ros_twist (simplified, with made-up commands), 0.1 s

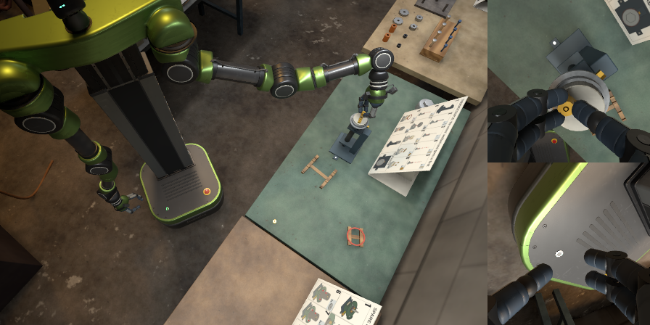R 100 -252 403, -4 54 -84, -72 57 40, 29, tips 0 -24 145, 12 23 147, -12 23 146. L 379 851 1023, 1 0 -100, 97 -25 1, 4, tips 0 12 145, 12 -9 147, -12 -10 147. Base. Camera 788 142 2042, -37 15 -92, 41 91 -2

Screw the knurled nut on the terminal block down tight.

right_twist: {linear: {x: 0.000, y: 0.000, z: 0.000}, angular: {x: 0.00, y: 0.00, z: 0.00}}
right_gripper: {position: 0.029}
right_thumb: {thumb_x: 0.000, thumb_y: 0.000, thumb_z: 0.000}
right_index: {index_x: 0.000, index_y: 0.000, index_z: 0.000}
right_middle: {middle_x: 0.000, middle_y: 0.000, middle_z: 0.000}
left_twist: {linear: {x: 0.002, y: 0.007, z: 0.000}, angular: {x: 0.04, y: 0.06, z: -0.02}}
left_gripper: {position: 0.002}
left_thumb: {thumb_x: 0.000, thumb_y: 0.021, thumb_z: 0.011}
left_index: {index_x: 0.000, index_y: -0.039, index_z: 0.010}
left_middle: {middle_x: 0.000, middle_y: -0.039, middle_z: 0.010}
cmd_vel: {linear: {x: 0.000, y: 0.000}, angular: {z: 0.00}}
